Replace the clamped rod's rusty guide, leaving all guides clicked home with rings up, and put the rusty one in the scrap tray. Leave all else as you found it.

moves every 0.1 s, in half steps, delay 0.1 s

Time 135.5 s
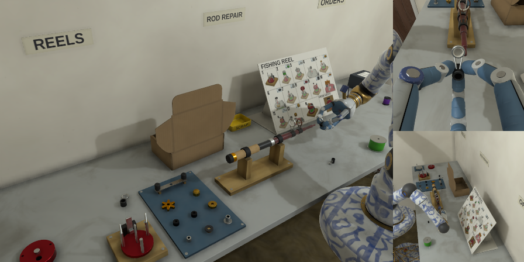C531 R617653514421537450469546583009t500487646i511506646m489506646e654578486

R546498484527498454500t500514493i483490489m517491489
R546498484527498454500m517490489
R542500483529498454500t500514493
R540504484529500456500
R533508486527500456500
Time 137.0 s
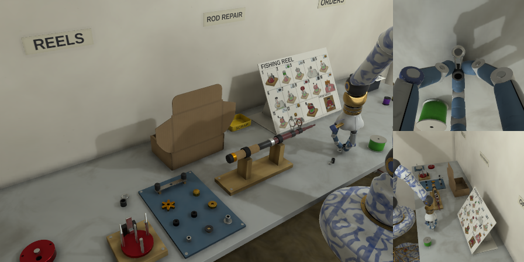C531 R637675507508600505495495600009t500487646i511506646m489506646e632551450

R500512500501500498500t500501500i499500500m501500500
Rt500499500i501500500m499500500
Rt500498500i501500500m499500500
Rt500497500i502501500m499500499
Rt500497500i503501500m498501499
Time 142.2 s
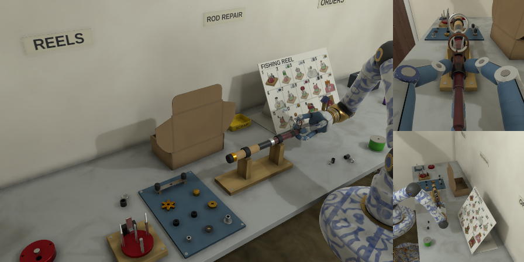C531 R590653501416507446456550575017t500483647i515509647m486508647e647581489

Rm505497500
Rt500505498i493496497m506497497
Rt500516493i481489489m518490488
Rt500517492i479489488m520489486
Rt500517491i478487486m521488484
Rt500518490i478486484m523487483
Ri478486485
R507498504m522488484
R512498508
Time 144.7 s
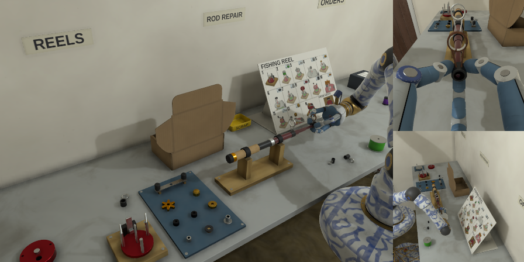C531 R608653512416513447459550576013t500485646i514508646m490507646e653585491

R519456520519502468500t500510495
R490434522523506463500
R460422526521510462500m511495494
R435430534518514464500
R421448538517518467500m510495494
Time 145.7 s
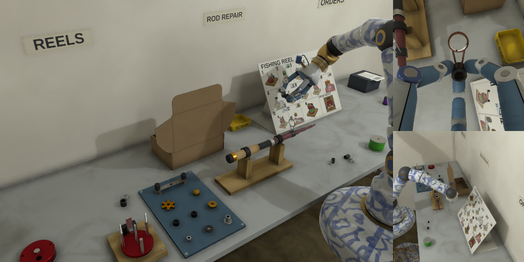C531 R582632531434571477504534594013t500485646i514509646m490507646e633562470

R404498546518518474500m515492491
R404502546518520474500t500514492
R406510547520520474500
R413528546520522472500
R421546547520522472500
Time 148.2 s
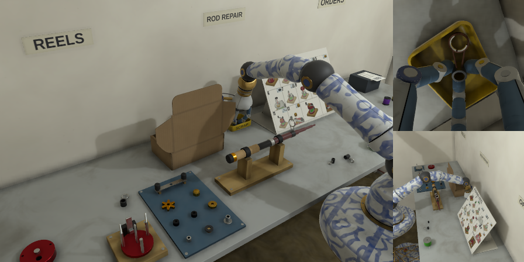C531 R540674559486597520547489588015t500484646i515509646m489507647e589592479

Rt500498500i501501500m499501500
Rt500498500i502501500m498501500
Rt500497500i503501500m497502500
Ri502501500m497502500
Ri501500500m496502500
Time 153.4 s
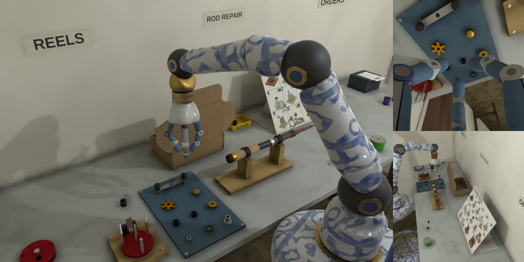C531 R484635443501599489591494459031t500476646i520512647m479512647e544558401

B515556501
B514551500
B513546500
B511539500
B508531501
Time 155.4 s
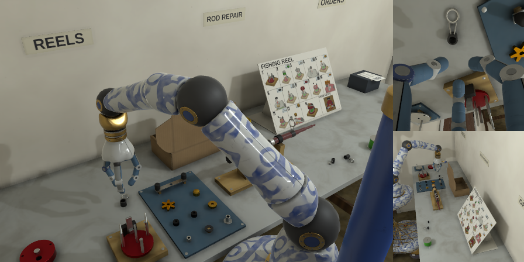C531 R443660435502599489591494458031t500476646i520512647m479512647e499573392

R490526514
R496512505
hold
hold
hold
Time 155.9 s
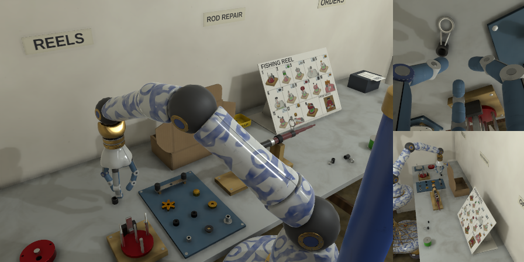C531 R441665438501599489591494458031t500476646i520512647m479512647e498576394

hold
R499498502501480502500
R498498501500458506500
R495496503500434508500
R493496502499414510500
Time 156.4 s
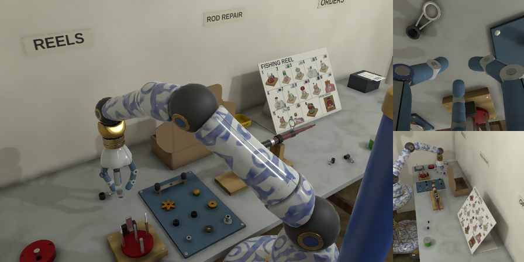C531 R441665438501599490598497478031t500476646i520512647m479512647e499575395

R493496504499404510500
R491494504501400513500
R491496504501396513500
R493496502501396513500
R493496504501396511500
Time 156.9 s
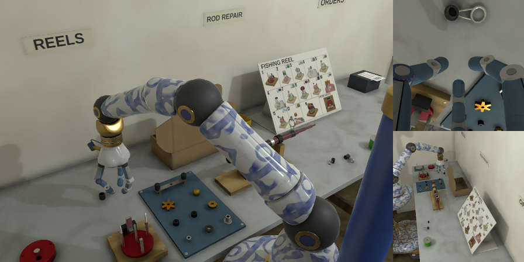C531 R438663439500600490582506557031t500476646i520512647m479512647e501575400

R493496504501396511500
R493498502501396511500
R493498504501398513500
R493496504501398511500
R493498504501396511500
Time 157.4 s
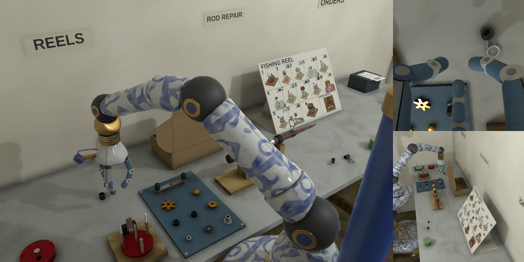C531 R436663440498600490488509599031t500476646i520512647m479512647e504576406

R493498502501396511500
R493498504503396511500
R491500504503396511500
R491502504501396511500
R493500504501396511500
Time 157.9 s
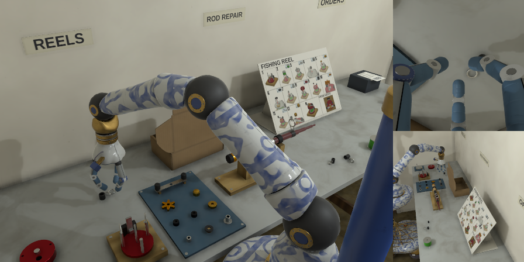C531 R434662441498600491416503554031t500476646i520512647m479512647e505577411

R493500504503398511500
R493502502503396511500
R491502502503396511500
R493502504505396512500
R493502504505398512500
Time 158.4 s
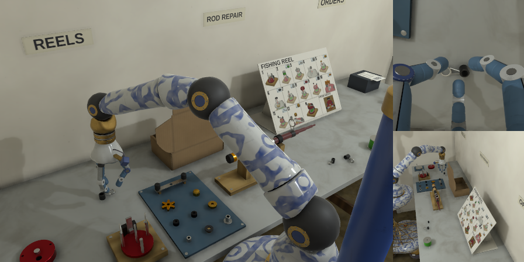C531 R432663442497599490409493460031t500476646i520512647m479512647e506581416

R493502502503396511500
R493502502503396511500
R491502504505396512500
R491502504508398510500
R493504502506404510500
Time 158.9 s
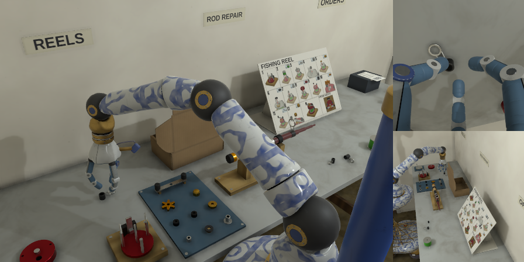C531 R430663443495599490482490402031t500476646i520512647m479512647e508584421

R495502503504416509500
R495502503504438507500
R496502501503460505500
R498500499501480502500
hold
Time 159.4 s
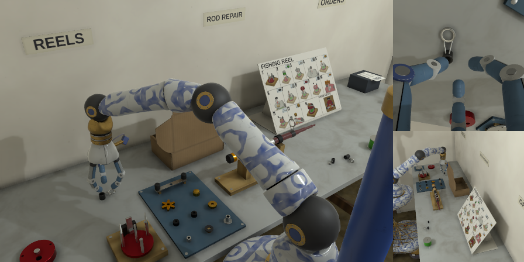C531 R428664444494599491549495413031t500476646i520512647m479512647e508588425

hold
R485514502500512500500
R472530505500522500500
R474538505500518500500
R485536502500510500500t500502500i497498500m503498500
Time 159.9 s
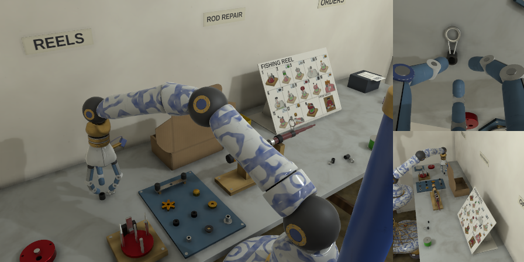C531 R425667444494599491543495410031t500476646i520512647m479512647e505591424

R496534501t500504500i495497500m505497500
R498532499t500504500
R499518502t500504500i495497500m505497500
Rt500504500i495497500m505497500
Rt500504501i495497500m505497500
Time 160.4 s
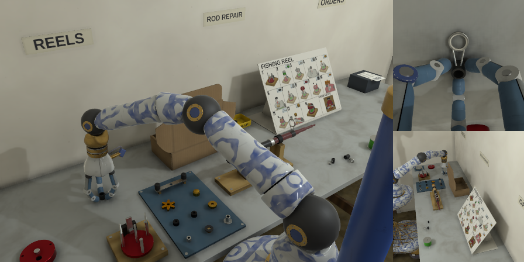C531 R423676444494599492539495408019t500481646i515509647m485509647e502595425

Rt500500501i499499499m505497499
Rt500503498i495497497m505497497
Rt500509495i488493493m511493493
R501496498t500515492i482489489m517490489
R502474499500502500500t500515492i481489488m518490488
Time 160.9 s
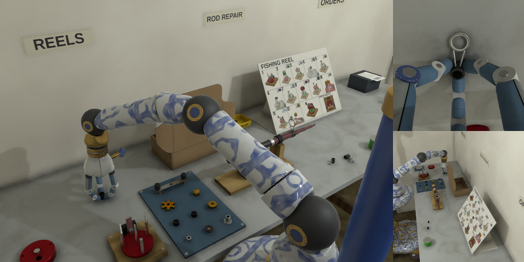C531 R423676445494599492539495408014t500483646i513508646m488507646e503595425

R509450498498508501500m517490489
R524426494489526503500i482488489
R539414492480544505500m516490490
R550408491478556506500e575434508
R555410490476560506500e582432502
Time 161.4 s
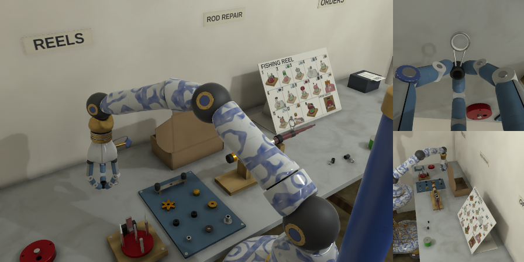C531 R428661443489598486522489403013t500483646i512508646m489507646e510585425

R558412491473562507500
R560418492471562507500t500515493i483487488
R566426495470562504500
R571436499468562504500
R576448504464560503500
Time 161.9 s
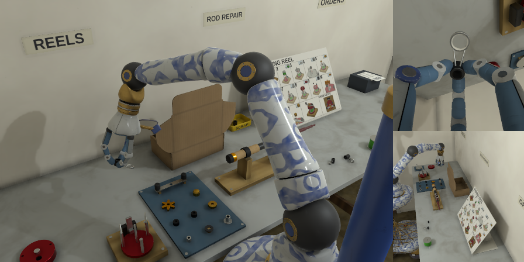C531 R443639441472593475468466411013t500483646i512507646m489506646e533567421

R581458508463556500500
R586472511461556500500
R592482513461556500500
R591490517463552500500
R583496517465544499500
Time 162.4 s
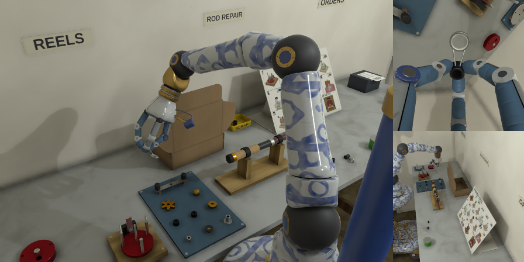C531 R465629443454582466431443455013t500483646i512507646m489506646e552556412

R561500513471532498500t500516492i484486489m515491491
R540500507482520499500
R520500503492510500500
hold
hold
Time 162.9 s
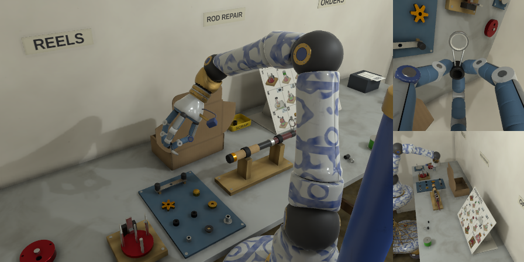C531 R479628446445574463423437488013t500483646i512507646m489506646e559554407

hold
B500498500
B498494500
B496489500
B495482499
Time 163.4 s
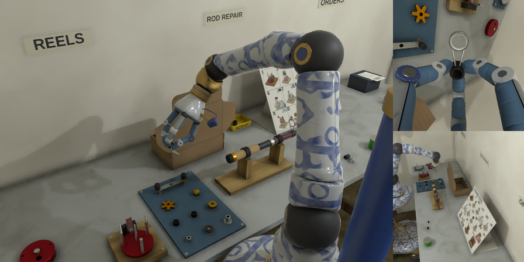C531 R480628446445575463423437488013t500483646i512507646m489506646e561554409

B494476499
Ri483486488m514490491 B492471499
B490466500
B489461500
B488458499
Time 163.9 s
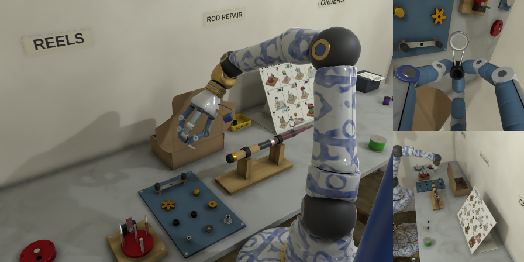C531 R492628454445575463423437488013t500483646i512507646m489506646e572554415

B487455498
B486452499
B486450499
B486449499
B486450499
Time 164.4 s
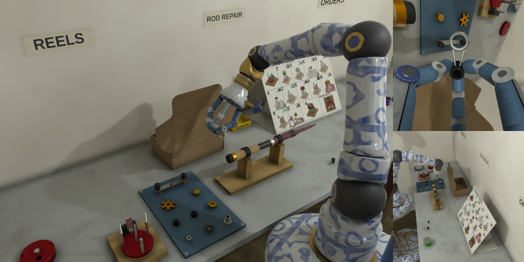C531 R517628469444575463423437489013t500483646i512507646m489506646e599554432

B486450499
Ri484485488m513490492 B486452499
B487453499
B488457499
B489460499
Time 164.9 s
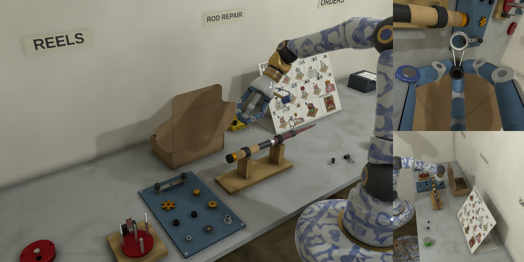C531 R540628484444575463423437489013t500483646i513506646m489506646e622554446

B490464499
B491469499
B492475499
B494480500
B496486500
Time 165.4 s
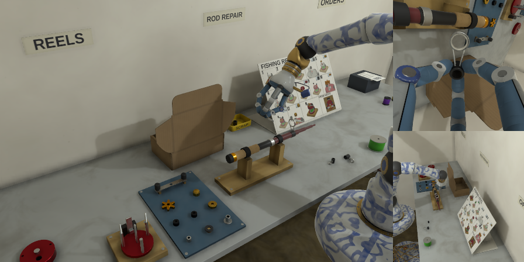C531 R556628493444574463423437489013t500483646i513506646m489506646e637554454

B498493500
hold
hold
hold
Rt501517491m513491492
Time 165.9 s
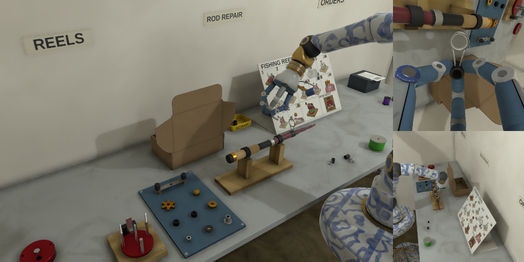C531 R558628495444575463423437489013t500483646i513506646m489506646e638554455

hold
hold
R522496510486512498500
R548492522471528494500
R570492532459538491500
R582496535449544488500
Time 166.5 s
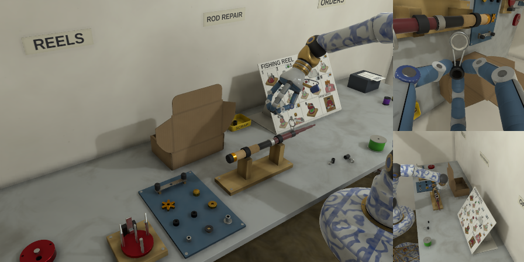C531 R565627498441571461421439509013t500483646i513506646m489506646e640554456

R586504534443546488500t501517491m512491493
R587512532443544488500
R588516533442542486500
R588520533442540486500
R587522532440540485500
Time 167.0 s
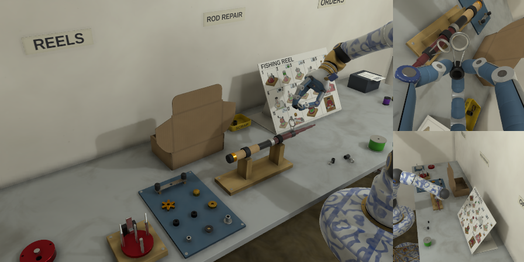C531 R588629507431556454431470566013t500483646i513506646m488506646e648559463

R583526531438536485500
R579538530436534482500
R571552528438530485500
R555572519440524492500
R536584512447518498500
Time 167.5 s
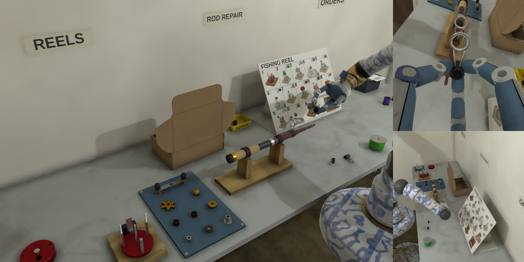C531 R610641515421535449458529586013t500483646i513506646m488506646e660575479

R515572504463510506500
R501550498480504511500
R499526498492502508500
R500508500
hold
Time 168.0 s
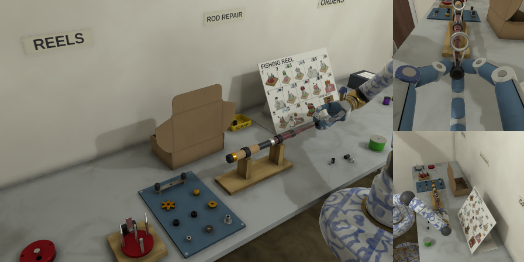C531 R612652516417520448460544581013t500483646i513506646m488506646e664587486

hold
R489500493501500504500
R478500483501498511500
R470500479499498512500
R468502479495500509500
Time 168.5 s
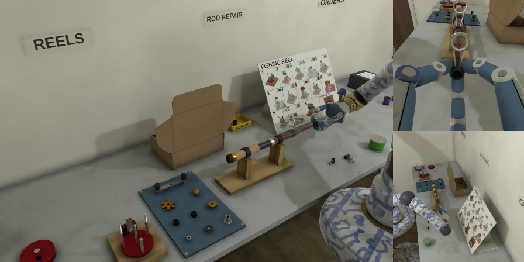C531 R608652513417516447457541580013t500483646i513506646m488506646e664587487

R467502478496500507500
R466502480496500507500
R469502483496500507500
R477502485496500505500
R488500490497500503500
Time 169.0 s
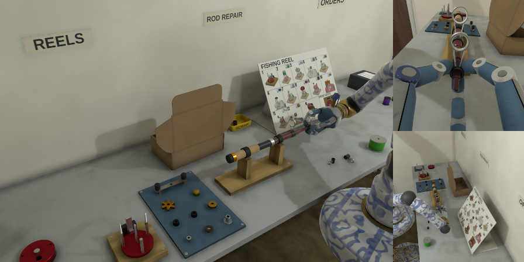C531 R601653508416509447454542579013t500483646i513506646m488506646e663587487

hold
hold
R500498500t501517490i483486488m512492493
R496498499
R495498496
R495500496e507500498
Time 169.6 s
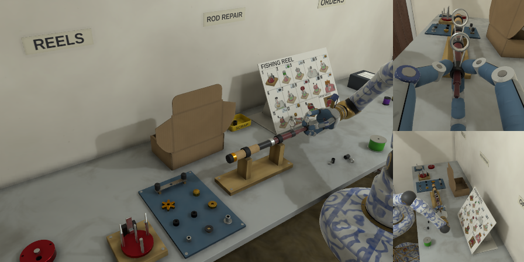C531 R599653507416507447454542578013t500483646i513506646m488506646e662587487

R497502497
R495500496
R491498495
R489498493
R491500493
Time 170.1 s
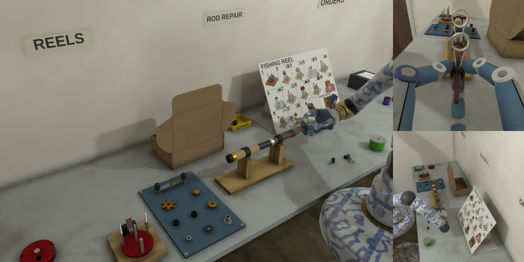C531 R598653506416507447454542578013t500484645i513506646m488506646e663587487

R491500495t501516492
R491500495
R491500495
R491500495
R491500493
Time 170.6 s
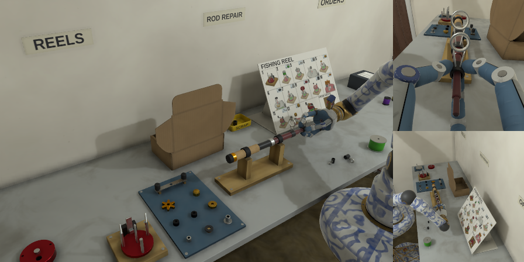C531 R595653505416507447454542578013t500483646i512506646m488506646e662586487

R489500493
R489500495
R491500495
R491500495
R491500495
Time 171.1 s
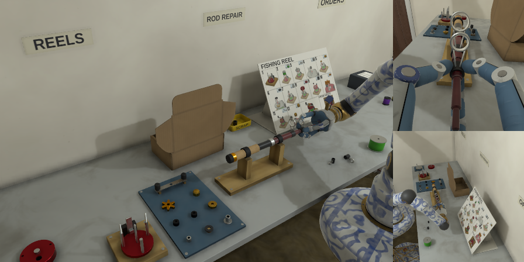C531 R593653503416507447454542578013t500483646i512506646m488506646e661585487

R491500493
R489500493
R489500495
R491500495
hold
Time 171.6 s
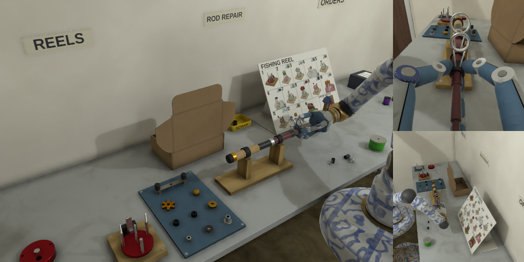C531 R591653502416507447454542578013t500483646i512506646m488506646e660585487

hold
R498500499t501513494i487489492m509494495
R502500501t500504498i496496498m503498499
R502500501t500499500i501500500m499500500
Rt500499500i501500500m499501500
Rt500499500i501501500m499501500
R502498501t500498500i502501500m498501500
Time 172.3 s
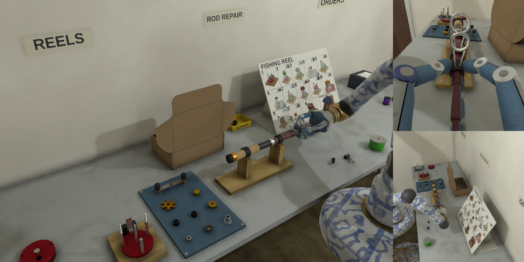C531 R591653502416507447454542578017t500481646i514507647m487507647e660585487

R509500505495500496500t500494500i506503500m494504500
R519500507491500493500t500502501i497499500m503499500
R520500510489500493500m505498500
R516500509491502495500t500505500i495498500m505498500
R510500503t500506500i495497500m505497500
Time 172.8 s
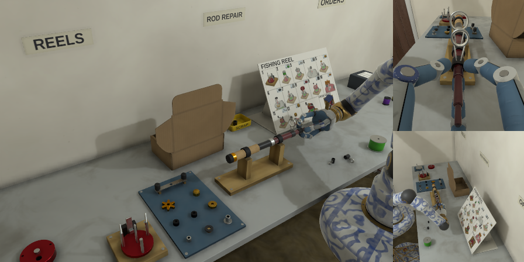C531 R595653504416508446456548576016t500481647i513508647m488507647e661585487

R504500501498500499500t500506500i495497500m505497500
R500500500t500505500i499499499m505497500
Rt500506499m501499499
Rt500504498i493496496m505497497
Rt500506496i488493494m509495494
Ri488493494
Ri489494495m509495495
